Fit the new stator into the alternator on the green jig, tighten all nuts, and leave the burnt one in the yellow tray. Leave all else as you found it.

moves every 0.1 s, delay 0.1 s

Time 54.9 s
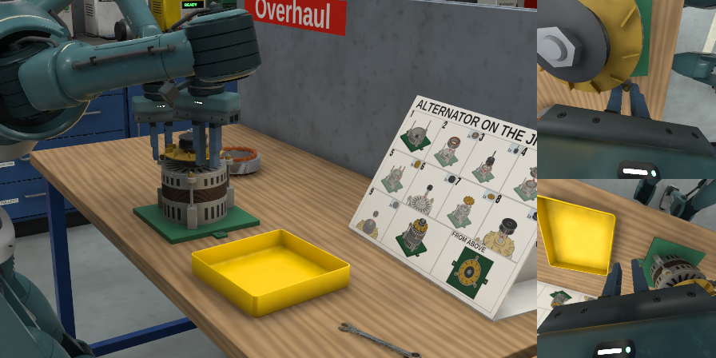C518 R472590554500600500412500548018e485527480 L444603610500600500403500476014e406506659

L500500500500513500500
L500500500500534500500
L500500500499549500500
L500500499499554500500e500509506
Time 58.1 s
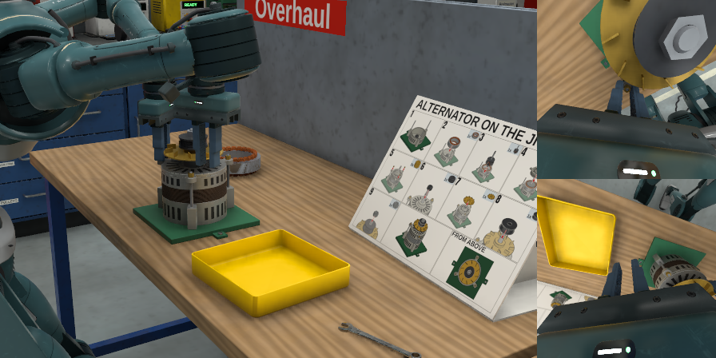C518 R472590554500600500412500548018e485527480 L444603610500600500472500404013e405525670

L500500500500500500500
hold
L500500501500496500500
L500500501500478500500
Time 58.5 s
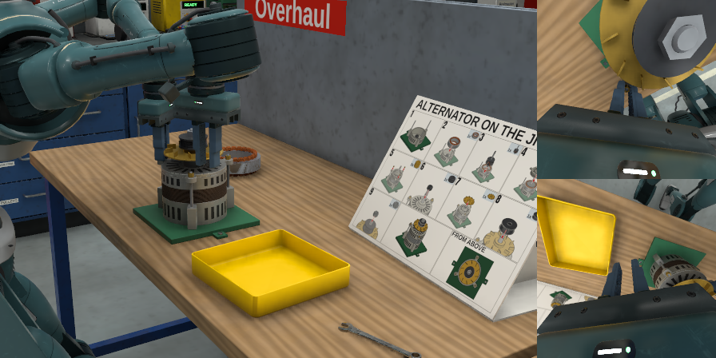C518 R472590554500600500412500548018e485527480 L444603610500600500474500403009e405525670

L500500501500458500500e500494498
L500500501501447500500
L500500501501444500500
L500500501501444500500
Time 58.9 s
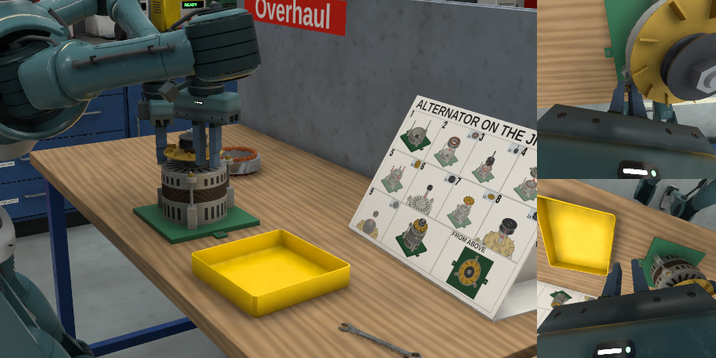C518 R472590554500600500412500548018e485527480 L444603610500600500542500409009e405523670

L500500501501445500500e500494498
L500500501501444500500
L500501501501445500500e501493497
L500501501501445500500
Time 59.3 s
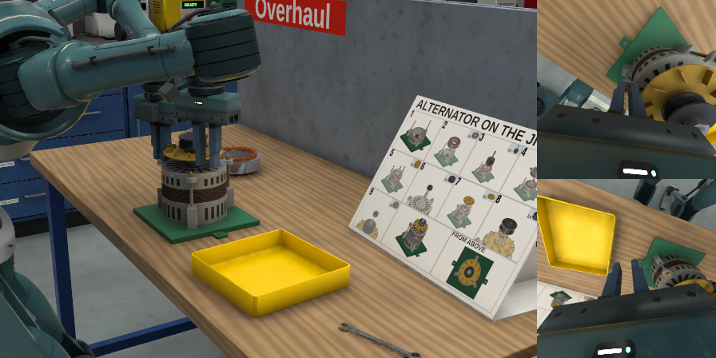C518 R472590554500600500412500548018e485527480 L444603610500600499595500467009e405521669

L500501502501445500500
L500501502501445500500e501493496
L500501502501445501500
L500501502501445501500
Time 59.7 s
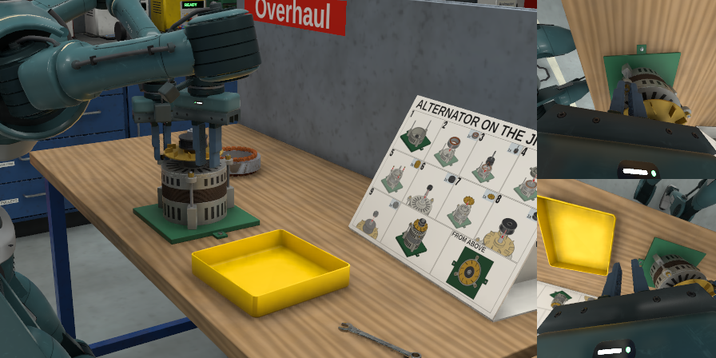C518 R472590554500600500412500548018e485527480 L444603610500600499589500545009e405519668

L500501502501445501500e501492496
L500501501501445501500
L499501501501444501500
L499501501501445500500
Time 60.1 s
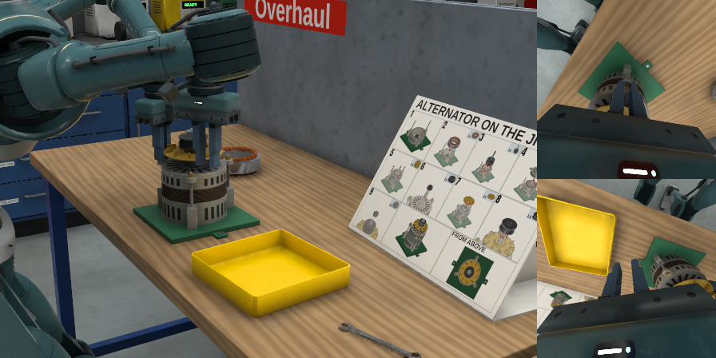C518 R472590554500600500412500548018e485527480 L444603610500600499529501596009e406516667

L499501501501445501500e501491495
L499501501501445501500
L499501501501445501500
L499501501500445500500e501491494
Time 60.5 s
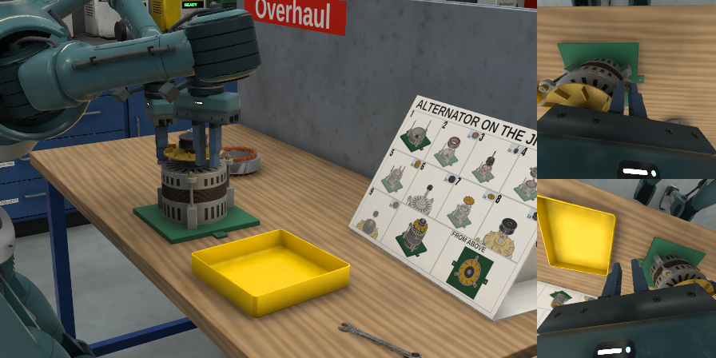C518 R472590554500600500412500548018e485527480 L444603610500600500451500587009e406513665

L500501501501445500500
L500501501501445501500
L500501501500445501500
L500501501500444500500e501488491
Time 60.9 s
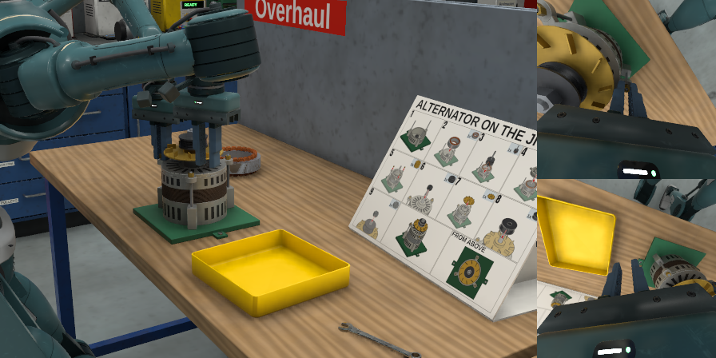C518 R472590554500600500412500548018e485527480 L444603610500600500403500525009e406509662

L500501501500448500500
L500501501500467501500
hold
hold
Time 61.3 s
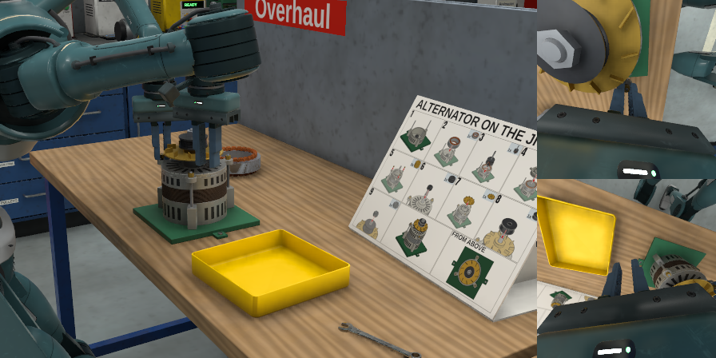C518 R472590554500600500412500548018e485527480 L444603610500600500403500475009e406506660

hold
L500501501500500500510
L500501501500500500505
hold
hold
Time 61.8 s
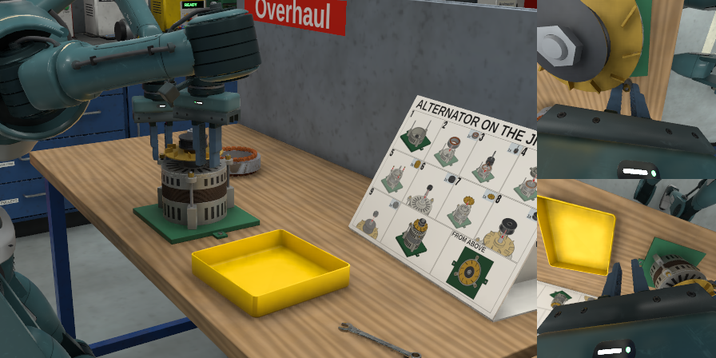C518 R472590554500600500412500548018e485527480 L444603610500600500403500475014e406506660

L500500500500513500500
L500500500500534500500
L500500499500549500500
L500500499500554500500
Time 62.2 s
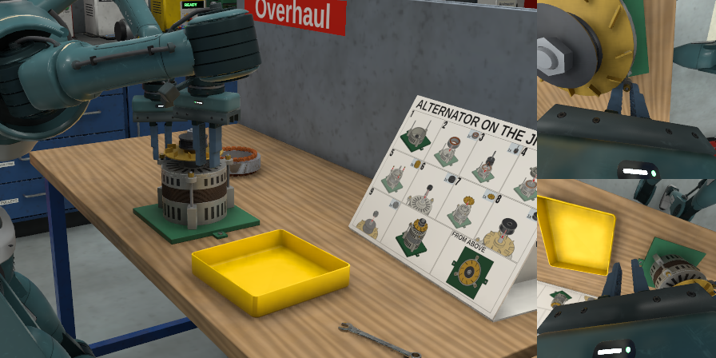C518 R472590554500600500412500548018e485527480 L444603610500600500400500507014e406508662

L500500500500555500500e500508505
L500500500500555500500
L501500500499555500500
L500500500499555500500
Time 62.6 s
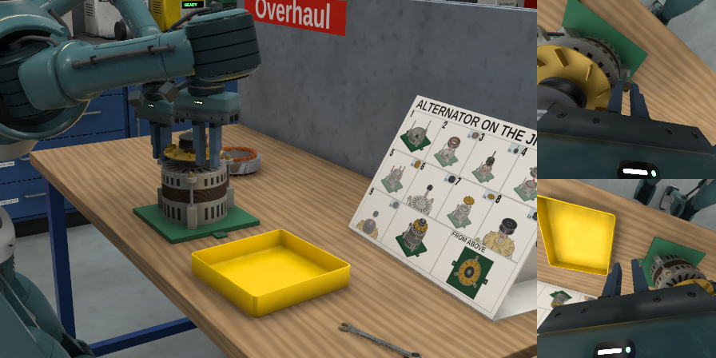C518 R472590554500600500412500548018e485527480 L444603610500600500436500577014e406513664

L500500500500555500500e499507505
L500500500500555500500
L500501500500555500500e500506503
L500501500499555500500
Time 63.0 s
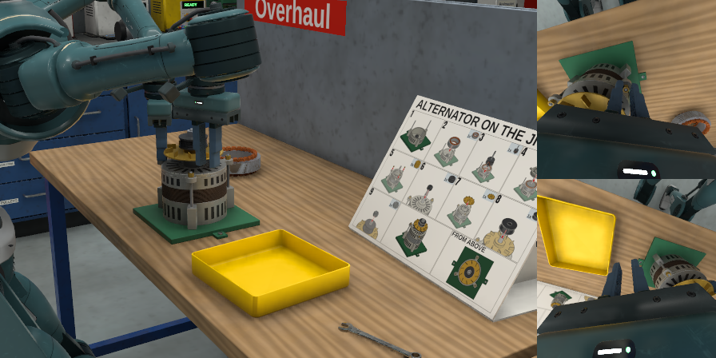C518 R472590554500600500412500548018e485527480 L444603610500600500511500599014e406516666

L499500500500555500500
L500500500500555500500e500505502
L500500500500555500500
L500500500499555500500
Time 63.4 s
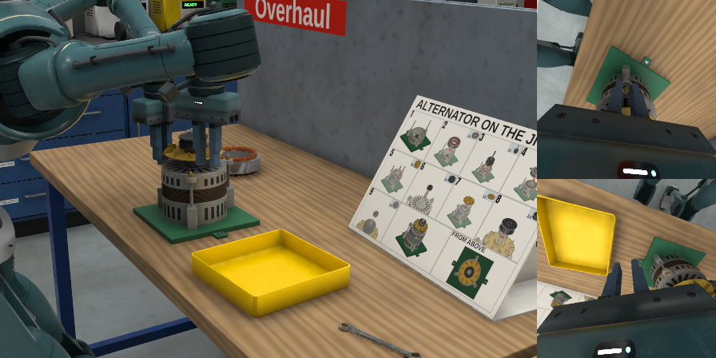C518 R472590554500600500412500548018e485527480 L444603610500600500579500561014e406518668

L500500500499555500500e499506503
L500500500500555500500
L500501499500555500500
L500501500500555500500e500505502
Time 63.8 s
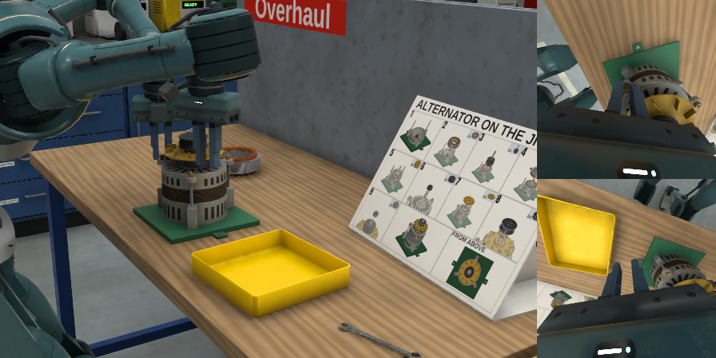C518 R472590554500600500412500548018e485527480 L444603610500600500599500486014e405521669

L500500500500555500500
L500500500500555501500
L500500500500555501500e500505502
L500500500499555500500
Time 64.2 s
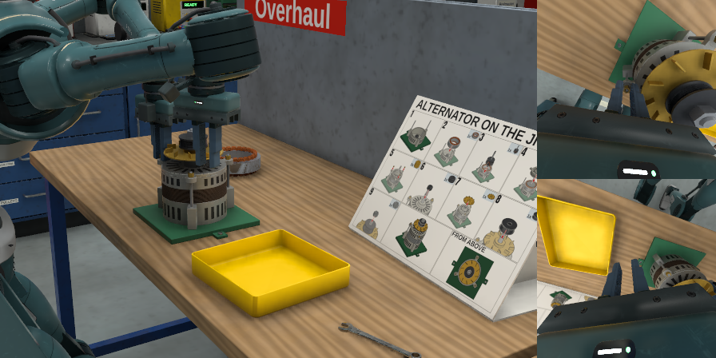C518 R472590554500600500412500548018e485527480 L444603610500600500558500419014e405523670

L500500500499555500500e499503501
L500501500500555500500
L500499500500543500500
L500498500500522500500
